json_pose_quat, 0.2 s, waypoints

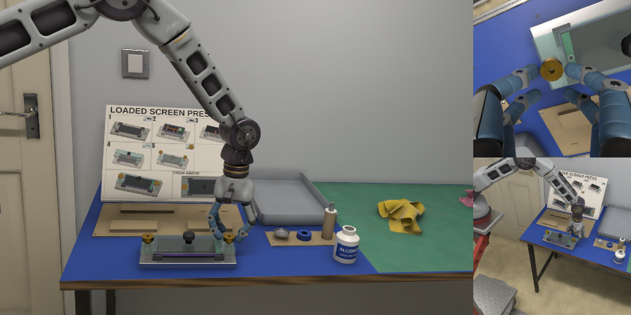R 402 -612 59, 0 0 -100, 31 95 0, 30, tips 18 -23 147, 18 23 147, -18 23 146, -18 -23 146. Base. Camera -488 -453 540, 94 -17 -31, -15 -99 8
{"arm": {"position": [0.402, -0.612, 0.059], "rotation": [0.002, -0.157, -0.988, -0.001], "gripper": 0.030, "thumb": [0.018, -0.023, 0.147], "index": [0.018, 0.023, 0.147], "middle": [-0.018, 0.023, 0.146], "ring": [-0.018, -0.023, 0.146]}, "base": [0.000, 0.000, 0.000]}

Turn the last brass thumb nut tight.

{"arm": {"position": [0.403, -0.605, 0.059], "rotation": [-0.001, 0.026, -1.000, -0.003], "gripper": 0.031, "thumb": [0.018, -0.023, 0.146], "index": [0.018, 0.024, 0.147]}}
